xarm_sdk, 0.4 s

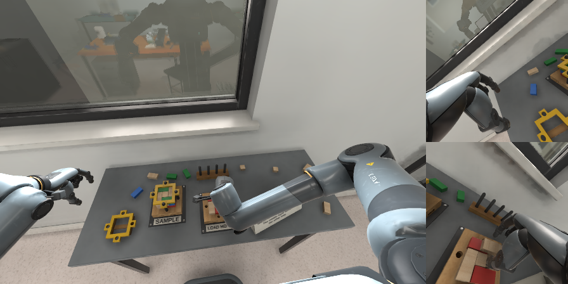R 437 -84 870, -1 0 -100, 97 -25 0, 28, tips 17 15 123, 26 76 125, 6 44 69, -13 41 61. L 454 396 997, 0 -1 -100, -100 1 0, 40, tips 17 -7 124, 27 -85 125, 6 -43 75, -13 -41 66. Base. Camera 130 -11 1516, 68 -9 -72, -13 -99 0
right.set_servo_cartesian([437.0, -83.8, 870.2, -179.7, 0.4, 75.3])
right.set_gripper_position(247)
right.move_thumb(16.8, 15.3, 123.5)
right.move_index(26.2, 75.8, 125.0)
right.move_middle(5.6, 43.7, 68.8)
right.move_ring(-13.3, 40.5, 60.6)
left.set_servo_cartesian([453.7, 395.5, 996.7, -179.8, -0.6, -90.5])
left.set_gripper_position(358)
left.move_thumb(17.1, -7.3, 123.7)
left.move_index(27.0, -85.0, 125.1)
left.move_middle(5.6, -43.5, 74.9)
left.move_ring(-13.1, -40.5, 66.4)
base.move(0.0, 0.0, 0.0)

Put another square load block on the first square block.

right.set_servo_cartesian([449.4, -113.7, 902.6, -180.1, 2.4, 73.4])
right.set_gripper_position(327)
right.move_thumb(16.5, 10.0, 123.4)
right.move_index(26.4, 82.2, 124.9)
right.move_middle(5.6, 43.7, 73.6)
right.move_ring(-13.2, 40.2, 66.5)
left.set_gripper_position(359)
left.move_thumb(17.1, -6.6, 123.7)
left.move_index(27.4, -85.1, 125.1)
left.move_middle(5.6, -43.5, 75.0)
left.move_ring(-13.3, -40.5, 66.5)
